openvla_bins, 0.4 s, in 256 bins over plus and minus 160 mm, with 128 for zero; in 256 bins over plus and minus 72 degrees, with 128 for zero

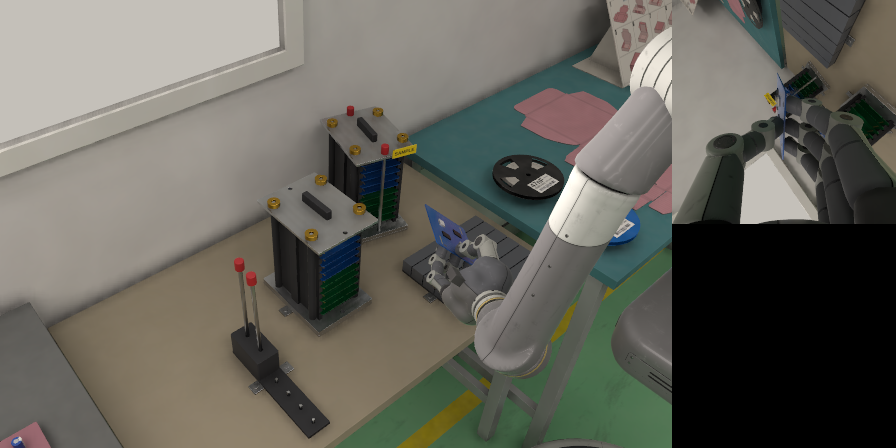R 218 58 1140, -9 -38 92, -58 77 26, 0, tips 0 -11 175, 30 7 178, 0 8 178, -30 9 178. Base. Camera 1826, 1 -75 -66

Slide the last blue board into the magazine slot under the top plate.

89 160 126 156 116 78 0 128 128 128 128 128 128 128 128 128 128 128 128 128 128 128
